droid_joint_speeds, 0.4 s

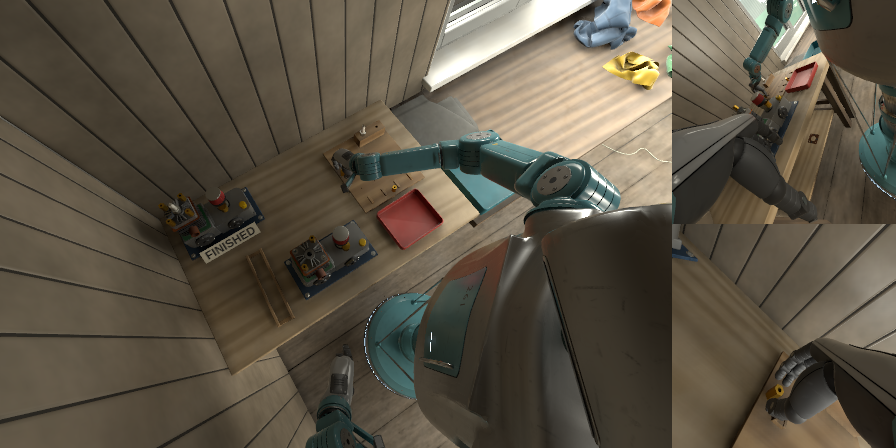R joints 29 42 -45 80 7 -60 75, 525 -389 34, 8 -5 -100, 82 -56 9, 28, tips 15 25 124, 23 68 125, 6 68 125. L joints -5 22 1 138 55 -99 -39, 280 183 173, 0 0 -100, -34 94 0, 64, tips 15 7 124, 15 -100 125, 7 -44 75. Torso joints 407. Base. Camera 303 118 993, 16 -31 -94, -92 -39 -3

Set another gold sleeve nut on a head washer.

[0.00, 0.00, 0.00, 0.00, 0.00, 0.00, 0.00, 0.78, 0.001, 0.012, 0.000, 0.000, -0.009, 0.000, 0.000, -0.010, 0.000, 0.00, 0.00, 0.00, 0.00, 0.00, 0.00, 0.00, 0.33, 0.000, 0.000, 0.000, 0.000, 0.000, 0.000, 0.000, 0.000, 0.000, 0.000, 0.000, 0.000, 0.000]
